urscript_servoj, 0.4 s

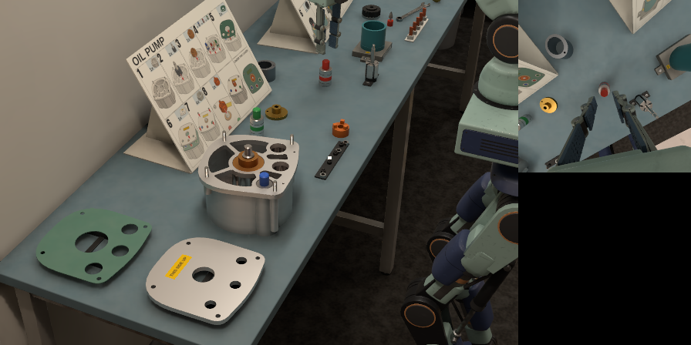R joints 13 38 -12 93 10 50 -9, 526 -199 126, 0 0 -100, -35 -94 0, 38. Torso joints 387. Base. Camera -124 1621 1101, 34 -73 -59, -91 -42 -1
servoj([0.2320, 0.6643, -0.2099, 1.6197, 0.1718, 0.8796, -0.1520])
rq_move(185)
set_torso([0.387])
set_base([0.000, 0.000, 0.0000])

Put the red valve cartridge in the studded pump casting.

servoj([0.2320, 0.6850, -0.2059, 1.6325, 0.1748, 0.8379, -0.1513])
